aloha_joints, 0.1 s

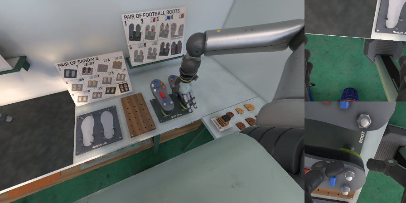R joints 120 59 -126 122 -74 7 -48, 441 -313 156, 1 1 -100, -96 -30 -1, 29, tips 0 -24 129, 23 99 133, 0 23 131, -23 101 131. L joints -15 133 16 109 -71 37 -142, 453 424 333, 0 0 -100, 0 -100 0, 126, tips 0 76 145, 23 -74 147, 0 -74 147, -23 -74 147. Torso joints 760. Base. Head -21 53. Camera 124 -26 660, 56 -22 -80, -36 -93 0
[-0.259, 2.320, 0.280, 1.905, -1.232, 0.650, -2.484, 1.00, 0.000, 0.076, 0.145, 0.023, -0.074, 0.147, 0.000, -0.074, 0.147, -0.023, -0.074, 0.147, 2.086, 1.034, -2.191, 2.127, -1.283, 0.122, -0.839, 0.23, 0.000, -0.024, 0.129, 0.023, 0.099, 0.133, 0.000, 0.023, 0.131, -0.023, 0.101, 0.131, 0.760, 0.000, 0.000, 0.000, -0.367, 0.926]

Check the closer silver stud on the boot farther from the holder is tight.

[-0.261, 2.320, 0.280, 1.903, -1.231, 0.650, -2.485, 1.00, 0.000, 0.076, 0.145, 0.023, -0.074, 0.147, 0.000, -0.074, 0.147, -0.023, -0.074, 0.147, 2.114, 1.111, -2.216, 2.086, -1.315, 0.125, -1.121, 0.23, 0.000, -0.024, 0.130, 0.023, 0.103, 0.129, 0.000, 0.023, 0.131, -0.023, 0.104, 0.128, 0.760, 0.000, 0.000, 0.000, -0.367, 0.926]
